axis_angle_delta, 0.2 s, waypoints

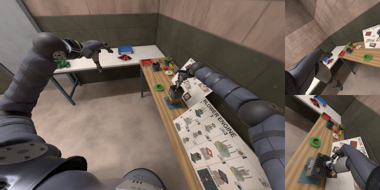R 757 -95 1081, 3 0 -100, 97 25 2, 1, tips 16 36 125, 16 59 126, 6 45 69, -10 42 62, -22 41 55. L 519 329 1325, 47 -4 -88, -88 8 -47, 96, tips 15 13 123, 24 -106 124, 6 -106 126, -10 -40 66, -22 -39 60. Base. Camera 127 22 1554, 66 19 -72, 27 -96 0

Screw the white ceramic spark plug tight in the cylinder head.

right position: 0.0 0.0 -0.1; gripper: 0.0; thumb: -1.1 0.2 -0.1; index: 1.0 -0.2 -0.1; middle: 0.0 0.0 -0.1; ring: 0.0 0.0 -0.1; little: 0.0 0.0 0.0
left position: 0.0 -0.1 0.0; rotation: 0.52 0.63 -0.58 0.4; thumb: 0.0 0.0 0.0; index: 0.0 0.0 0.0; middle: 0.0 0.0 0.0; ring: 0.0 0.0 -0.1; little: 0.1 0.0 0.0
base: 0.0 0.0 0.0
